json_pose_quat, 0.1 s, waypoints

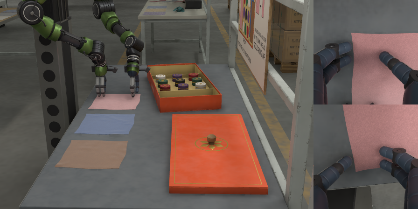R 146 -113 820, 1 -1 -100, 3 -100 1, 43, tips 0 -30 145, 12 29 146, -12 29 146. L 304 -109 820, 0 1 -100, 3 -100 -1, 43, tips 0 30 146, 12 -30 147, -12 -29 147. Base. Camera 672 -2089 1480, -12 93 -34, 99 12 -2
{"right": {"position": [0.146, -0.113, 0.820], "rotation": [0.006, 1.000, 0.016, 0.003], "gripper": 0.043, "thumb": [0.000, -0.030, 0.145], "index": [0.012, 0.029, 0.146], "middle": [-0.012, 0.029, 0.146]}, "left": {"position": [0.304, -0.109, 0.820], "rotation": [0.007, -1.000, -0.014, 0.001], "gripper": 0.043, "thumb": [0.000, 0.030, 0.146], "index": [0.012, -0.030, 0.147], "middle": [-0.012, -0.029, 0.147]}, "base": [0.000, 0.000, 0.000]}

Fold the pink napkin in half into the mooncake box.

{"right": {"rotation": [0.003, 1.000, 0.016, 0.000], "thumb": [0.000, -0.031, 0.145], "index": [0.012, 0.030, 0.147], "middle": [-0.012, 0.030, 0.146]}, "left": {"rotation": [0.003, -1.000, -0.014, -0.002], "gripper": 0.042, "thumb": [0.000, 0.030, 0.145], "index": [0.012, -0.030, 0.146], "middle": [-0.012, -0.030, 0.147]}}
